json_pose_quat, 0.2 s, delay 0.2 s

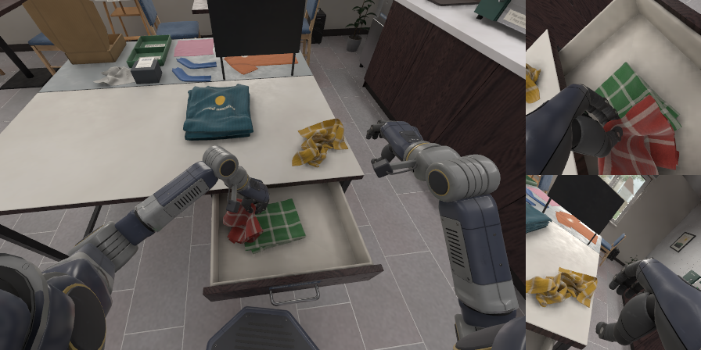R 539 -247 1022, 46 6 -88, 87 12 47, 52, tips 15 13 125, 21 81 125, 4 80 125, -13 81 122, -28 83 109. L 447 71 807, -5 21 -98, -23 95 22, 0, tips 17 -43 121, 21 -58 125, 4 -57 124, -13 -54 122, -28 -56 110. Base. Head 5 52. Camera 108 6 1431, 61 5 -79, 9 -100 0
{"right": {"position": [0.539, -0.247, 1.022], "rotation": [0.159, 0.637, 0.732, 0.182], "gripper": 0.052, "thumb": [0.015, 0.013, 0.125], "index": [0.021, 0.081, 0.125], "middle": [0.004, 0.080, 0.125], "ring": [-0.013, 0.081, 0.122], "little": [-0.028, 0.083, 0.109]}, "left": {"position": [0.447, 0.071, 0.807], "rotation": [0.013, 0.119, -0.987, -0.109], "gripper": 0.000, "thumb": [0.017, -0.043, 0.121], "index": [0.021, -0.058, 0.125], "middle": [0.004, -0.057, 0.124], "ring": [-0.013, -0.054, 0.122], "little": [-0.028, -0.056, 0.110]}, "base": [0.000, 0.000, 0.000], "head": [0.087, 0.907]}

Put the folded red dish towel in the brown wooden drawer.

{"right": {"rotation": [0.159, 0.637, 0.732, 0.183], "index": [0.021, 0.080, 0.125], "ring": [-0.013, 0.082, 0.122], "little": [-0.027, 0.083, 0.109]}, "left": {"position": [0.457, 0.035, 0.774], "rotation": [0.015, 0.119, -0.983, -0.139], "gripper": 0.001, "thumb": [0.017, -0.056, 0.116], "index": [0.020, -0.048, 0.121], "middle": [0.005, -0.053, 0.123], "ring": [-0.013, -0.055, 0.122]}}
